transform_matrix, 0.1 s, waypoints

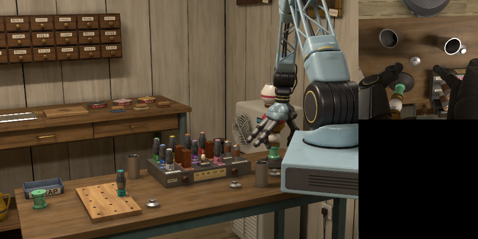R 273 -537 156, 4 3 -100, 80 60 5, 76, tips 0 -51 176, 30 123 159, 0 49 178, -30 125 157. Base. Camera 44 1346 669, 33 -92 -21, -94 -33 -3
matrix: -0.599 0.800 0.044 0.273 0.801 0.598 0.028 -0.537 -0.004 0.052 -0.999 0.156; gripper: 0.076; thumb: 0.000 -0.051 0.176; index: 0.030 0.123 0.159; middle: 0.000 0.049 0.178; ring: -0.030 0.125 0.157
base: 0.000 0.000 0.000

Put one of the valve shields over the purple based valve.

matrix: -0.594 0.803 0.041 0.182 0.804 0.594 0.028 -0.525 -0.002 0.050 -0.999 0.135; index: 0.030 0.125 0.156; ring: -0.030 0.124 0.157
base: 0.000 0.000 0.001
